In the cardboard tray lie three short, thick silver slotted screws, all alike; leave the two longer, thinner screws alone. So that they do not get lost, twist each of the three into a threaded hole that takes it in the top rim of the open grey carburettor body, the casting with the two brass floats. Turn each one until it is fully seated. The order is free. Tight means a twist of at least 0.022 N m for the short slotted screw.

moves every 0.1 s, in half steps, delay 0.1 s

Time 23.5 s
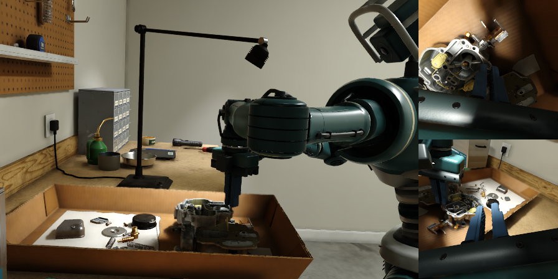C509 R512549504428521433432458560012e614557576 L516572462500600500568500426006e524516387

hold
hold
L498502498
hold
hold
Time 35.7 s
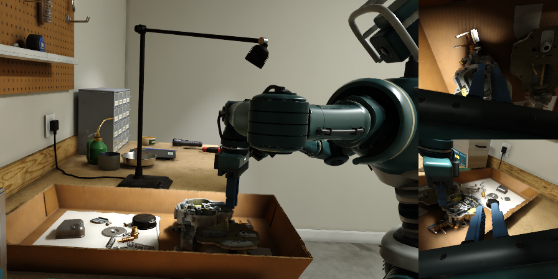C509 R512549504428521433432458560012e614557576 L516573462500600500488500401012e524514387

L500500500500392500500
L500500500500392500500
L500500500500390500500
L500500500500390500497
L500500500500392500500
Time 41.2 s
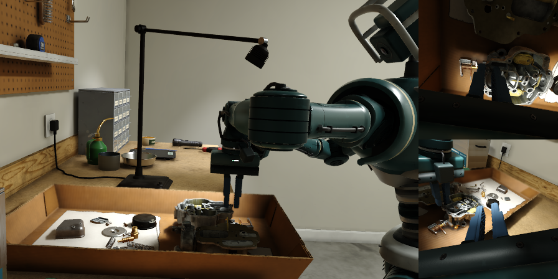C509 R512549504428521433432458560012e614557576 L516573462500600500402500480013e524513387

L500500500500390500500
L500500500500390500500
L500500500500392500500
L500500500500392500500
L500500500502390500500
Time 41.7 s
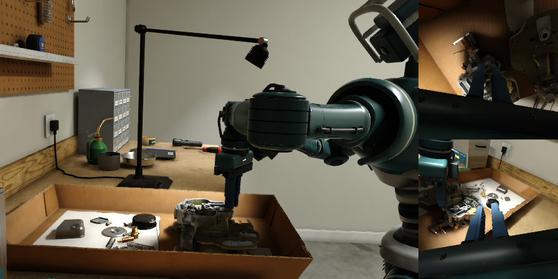C509 R512549504428521433432458560012e614557576 L516573462500600499468499405013e524514388

L500500500502390500500
L500500500500392500500
L500500500500392500500
L500500500500390500500
L500500500500390500497
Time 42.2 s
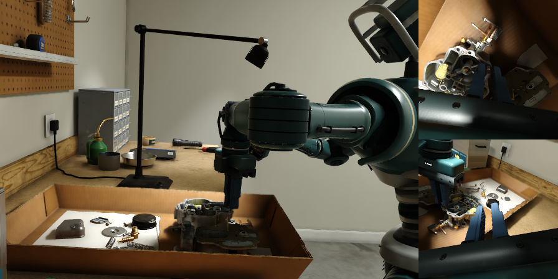C509 R512549504428521433432458560012e614557576 L516573462500600500566500425013e524513387

L500500500500392500500
L500500500500408500497
L500500500500484500500
L500500500500564500497
L500500500500602500500
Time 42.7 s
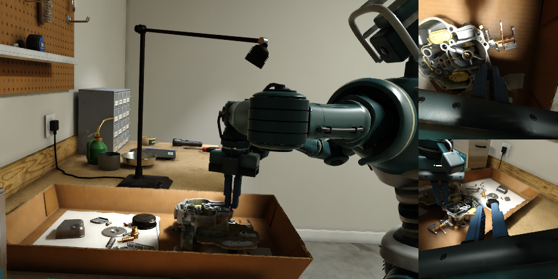C509 R512549504428521433432458560012e614557576 L516573462500600500588500452007e524514388

L500500500500610500500
L500500500500610500500
L500500500500608500500
L500500500500608500500
L500500500500608500500
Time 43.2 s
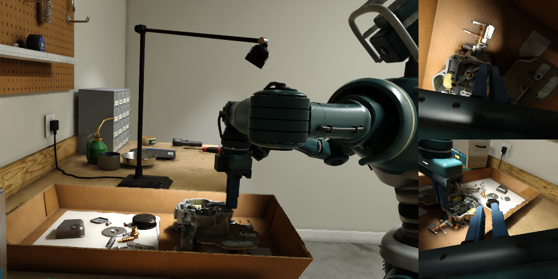C509 R512549504428521433432458560012e614557576 L516573462500600500503500400006e524513387

L500500500500610500500
L500500500500610500500
L500500500498610500500
L500500500498608500500
L500500500500608500500
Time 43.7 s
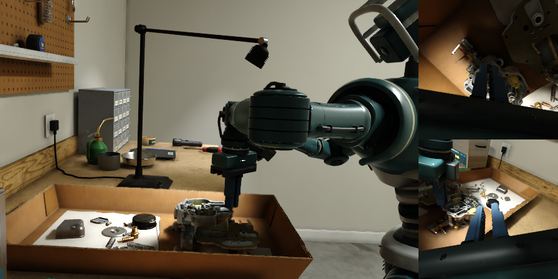C509 R512549504428521433432458560012e614557576 L516573462500600500415500447006e524513387

L500500500500610500500
L500500500500610500500
L500500500500610500500
L500500500500608500500
L500500500500608500500
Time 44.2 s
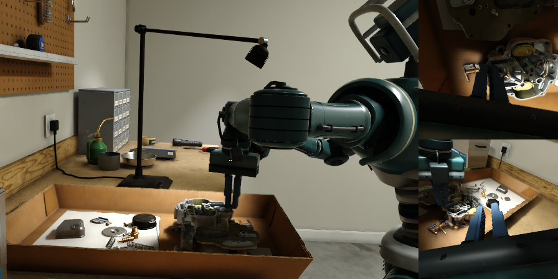C509 R512549504428521433432458560012e614557576 L516573462500600500411500546006e524513387

L500500500500608500500
L500500500500610500500
L500500500500610500500
L500500500500608500500
L500500500500608502500
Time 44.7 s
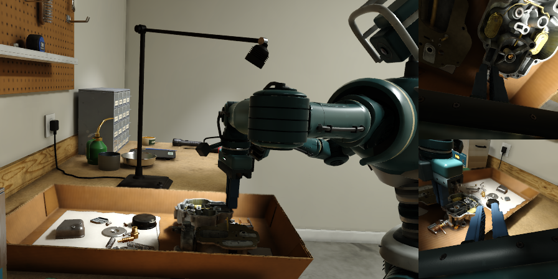C509 R512549504428521433432458560012e614557576 L516573462500600500495500600006e524513388

L500500500500610500500
L500502500500610500500
L500502500500608500500
L500502500500608500500
L500502500500602500500
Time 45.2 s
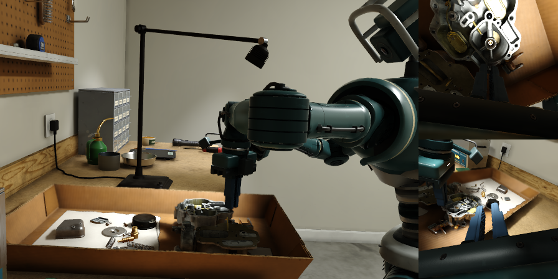C509 R512549504428521433432458560012e614557576 L516574462500600499584501555006e524513388

L500500500500564500500
hold
hold
hold
L500500500502454500506
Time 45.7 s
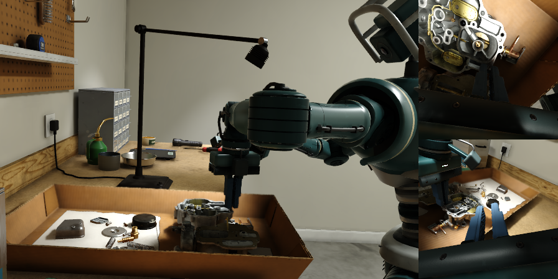C509 R512549504428521433432458560012e614557576 L516574462500600499596501529006e524513388

L500500500502408500500
L500500500500392498500
L500500502500392498500
L500500500500392500500
L500500500500390500500
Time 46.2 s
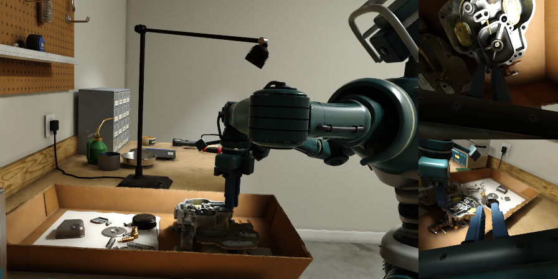C509 R512549504428521433432458560012e614557576 L516574462500600500530500595012e524513387

L500500500500390500500
L500500500500392500500
L500500500500392500500
L500500500500392500500
L500500500500392500500
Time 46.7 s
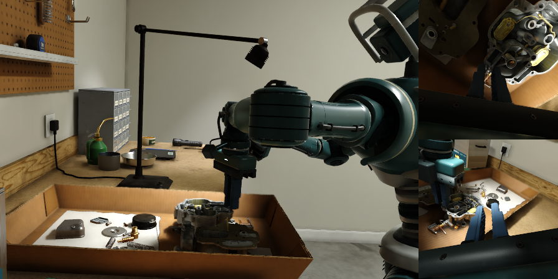C509 R512549504428521433432458560012e614557576 L516574462500600500433500574012e524512387

L500500500500390500500
L500500500500390500500
L500500500500390500500
L500500500500392500500
L500500500500392500500
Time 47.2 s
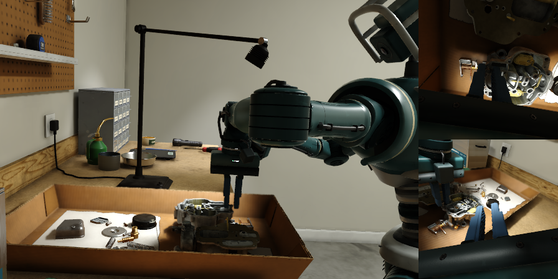C509 R512549504428521433432458560012e614557576 L516573462500600500402500480012e524512387

L500500500500392498500
L500500500500392498500
L500500500500390500500
L500500500500390500500e498508500
L500500500500392500500
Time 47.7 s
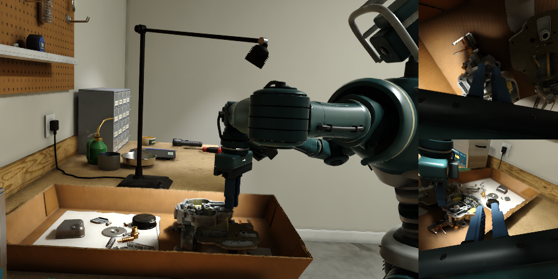C509 R512549504428521433432458560012e614557576 L516574462500600500468500405012e524513387

L500500500500392500500
L502502500500390500500
L500500500500390500500
L500500500500392500500
L500500500500392500497
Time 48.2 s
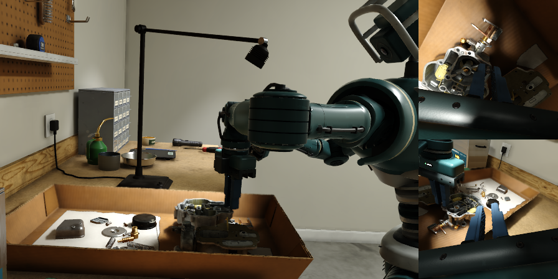C509 R512549504428521433432458560012e614557576 L516574462500600500566500424012e524514387

L500500500500390500497
L500500500500406500497
L500500500500484500500
L500500500500566500500
L500500500500602500500
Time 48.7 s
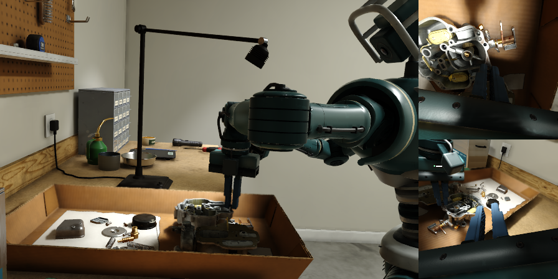C509 R512549504428521433432458560012e614557576 L516574462500600500588500452007e524514387

L500500500500608500497
L500500500500610500500
L500500500500610500500
L500500500500608500500
L500500500500610500500
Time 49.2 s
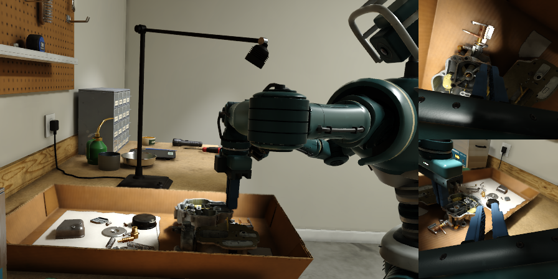C509 R512549504428521433432458560012e614557576 L516574462500600500503500400006e524514387

L500500500500610500500
L500500500500608500500
L500500500500608500500
L500500500500610500500
L500500500500610500500
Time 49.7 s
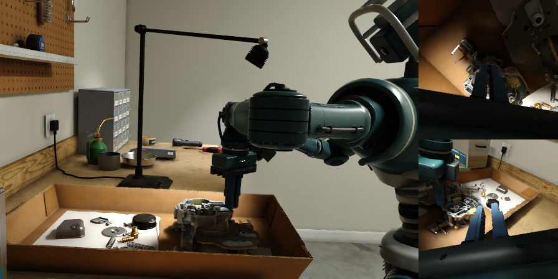C509 R512549504428521433432458560012e614557576 L516574462500600500415500447006e524513387

L500500500500608500500
L500500500500608500500
L500500500500610500500
L500500500500610500500
L500500500500608500500
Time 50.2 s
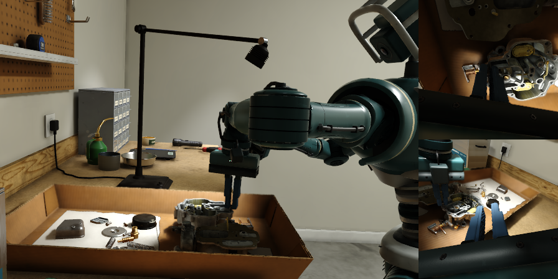C509 R512549504428521433432458560012e614557576 L516574462500600500412500547006e524513387

L500500500500608500500
L500500500500608500500
L500500500500610500500
L500500500500610500500
L500500500500610500500
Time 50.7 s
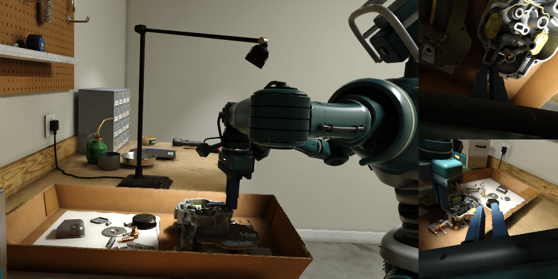C509 R512549504428521433432458560012e614557576 L516574462500600500496500600006e524513387

L500500500500608500500
L500500500500608500500
L500500500500610500500
L500500500500608500500
L500500500500600502500
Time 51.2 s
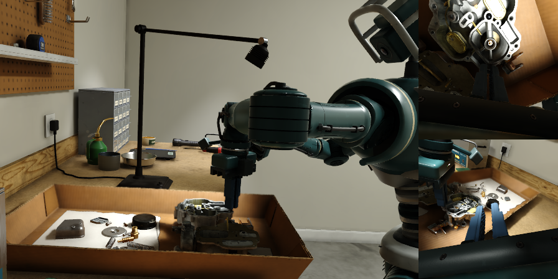C509 R512549504428521433432458560012e614557576 L516574462500600500584500555006e524513387

L500500500500562502500
L500500500500522500500
hold
hold
L500500500500454500506
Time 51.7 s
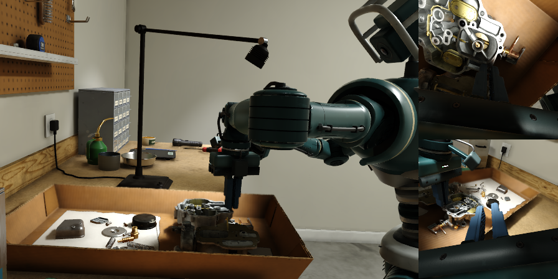C509 R512549504428521433432458560012e614557576 L516574462500600500596500529006e524513387

L500500500500408500500
L500500500500392500500
L500500500500392500500
L500500500500390500500
L500500500500390500500
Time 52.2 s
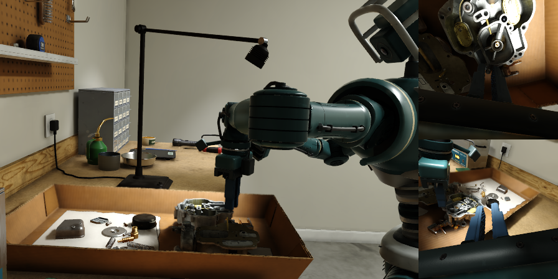C509 R512549504428521433432458560012e614557576 L516574462500600500530500595012e524513387

L500500500500392500500
L500500500500392500500
L500500500500392500500
L500500500500390500500
L500500500500390500500
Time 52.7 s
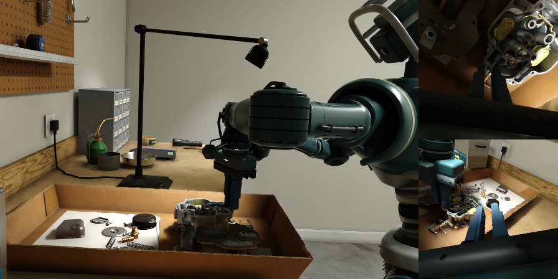C509 R512549504428521433432458560012e614557576 L516574462500600500433500574012e524513387

L500500500500392500500
L500500500500392500500
L500500500500390500500
L500500500500390500500
L500500500500392500500
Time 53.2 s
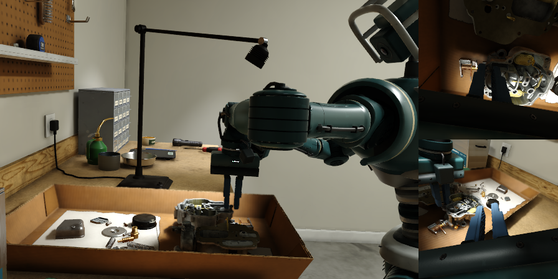C509 R512549504428521433432458560012e614557576 L516574462500600500402500480012e524513388

L500500500500392500500
L500500500500390500500
L500500500500390500500
L500500500502392500500
L500500500502392500500
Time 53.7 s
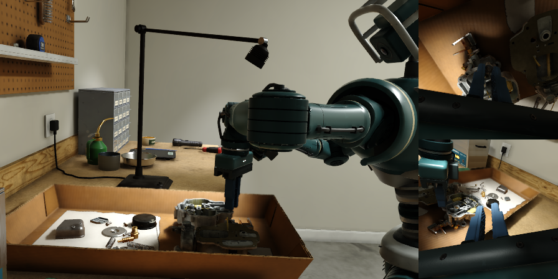C509 R512549504428521433432458560012e614557576 L516574462500600500468500405012e524513387

L500500500500390500500
L500500500500390500500
L500500500500392500500
L500500500500392500500
L500500500500390500497
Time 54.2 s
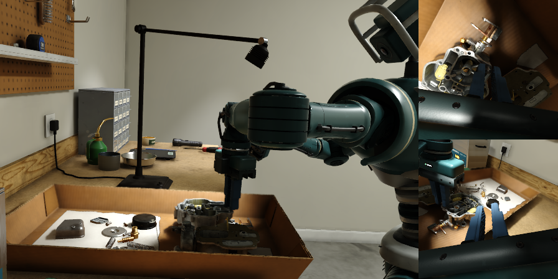C509 R512549504428521433432458560012e614557576 L516574462500600500565500424012e524513388

L500500500500390500500
L500500500500406500497
L500500500500484500500
L500500500500566500500
L500500500500602500500
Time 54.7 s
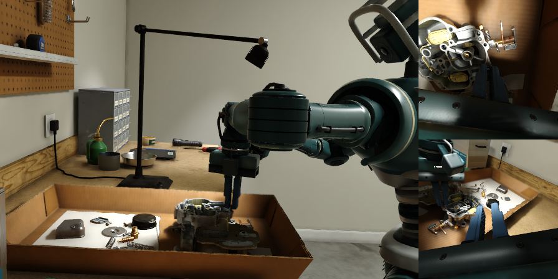C509 R512549504428521433432458560012e614557576 L516574462500600500588500452007e524513388

L500500500500608500500
L500500500500610500500
L500500500500610500500
L500500500500610500500
L500500500500608500500
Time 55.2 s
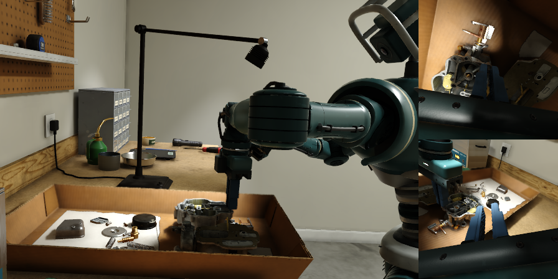C509 R512549504428521433432458560012e614557576 L516574462500600500503500400007e524513387

L500500500500608500500
L500500500500610500500
L500500500500610500500
L500500500500610500500
L500500500498610500500e496512500
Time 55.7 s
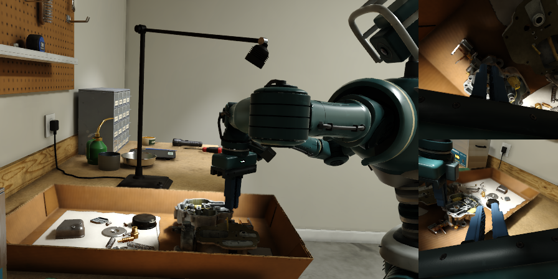C509 R512549504428521433432458560012e614557576 L516574462500600500415500447007e524512387

L500500500498608500500
L500500500500608500500
L500500500500610500500
L500500500500608500500
L500500500500608500500
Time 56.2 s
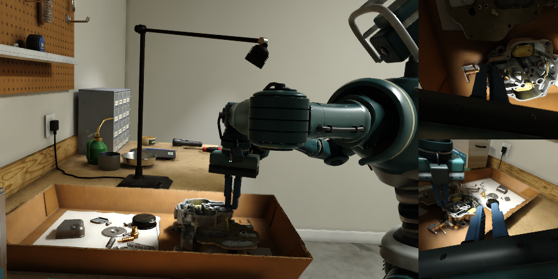C509 R512549504428521433432458560012e614557576 L516574462500600500411500546007e524513387

L500500500500610500500
L500500500500610500500
L500500500500608500500
L500500500500608500500
L500500500500610500500
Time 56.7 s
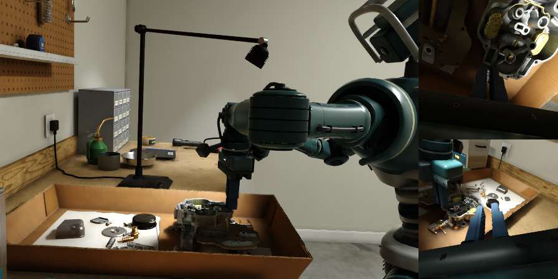C509 R512549504428521433432458560012e614557576 L516574462500600500495500600007e524513387

L500500500500610500500
L500500500500608500500
L500500500500608500500
L500500500500610500500
L500500500500602500500
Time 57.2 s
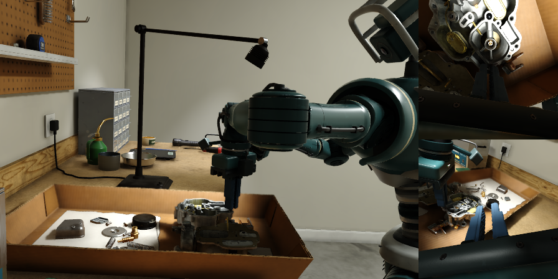C509 R512549504428521433432458560012e614557576 L516574462500600500584500555007e524514388

L500500500500562500500
L500500500500522500500
hold
hold
L500500500500452500506
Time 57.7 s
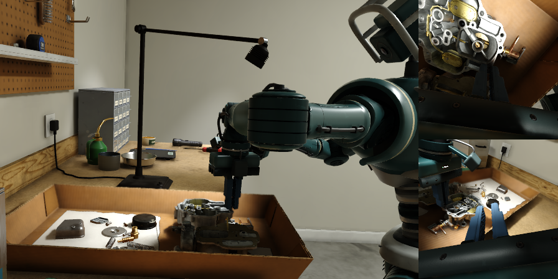C509 R512549504428521433432458560012e614557576 L516574462500600500596500529007e524514388

L500500500500406500500
L500500500500392500500
L500500500500392500500
L500500500500392500500
L500500498500392500500
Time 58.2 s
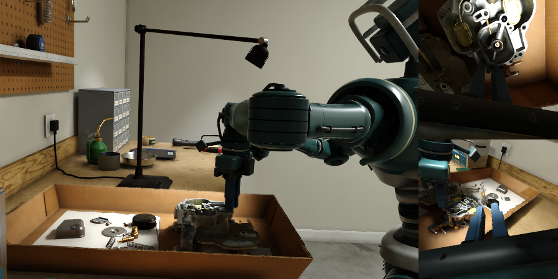C509 R512549504428521433432458560012e614557576 L516574462500600500530500595013e524513388

L500500500500390500500
L500500500500390500500
L500500500500392500500
L500500500500392500500
L500500500500392500500
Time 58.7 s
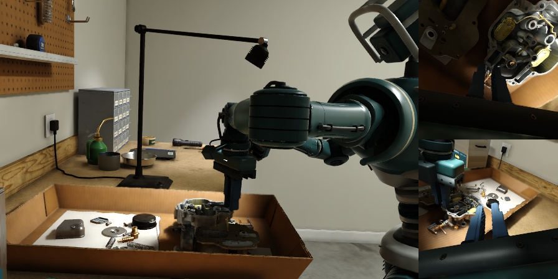C509 R512549504428521433432458560012e614557576 L516574462500600500433500574013e524513387

L500500500500390500500
L500500500500390500500
L500500500500392500500
L500500500500392500500
L500500500500390500500
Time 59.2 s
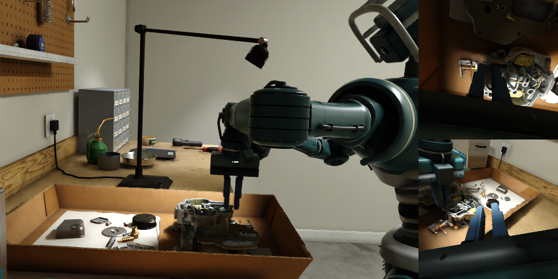C509 R512549504428521433432458560012e614557576 L516574462500600500402500480013e524513387

L500500500500392500500
L500500500500392500500
L500500500500390500500
L500500500500390500500
L500500500500390500500
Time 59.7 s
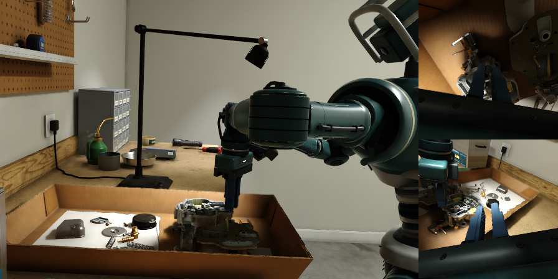C509 R512549504428521433432458560012e614557576 L516574462500600500468500405013e524513387

L500500500500392500500
L500500500500392500500
L500500500502392500500
L500500500502390500500
L500500500500390500497
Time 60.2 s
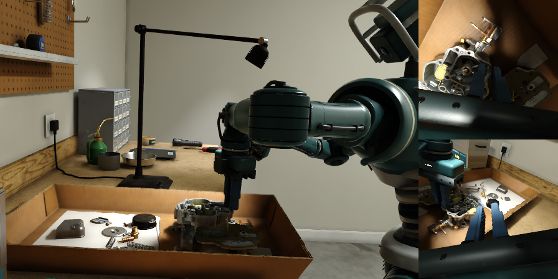C509 R512549504428521433432458560012e614557576 L516574462500600500566500424013e524512387

L500500500500392500500
L500500502500406500497
L502500500500482500500
L500500500500566500497
L500500500500604500500
